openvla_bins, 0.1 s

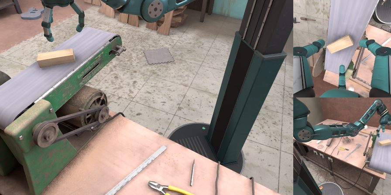R -281 -226 743, -18 65 74, 70 61 -36, 99, tips 0 -58 152, 50 29 152, -50 29 152. Camera 787, 0 -74 -67

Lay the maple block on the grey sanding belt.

done
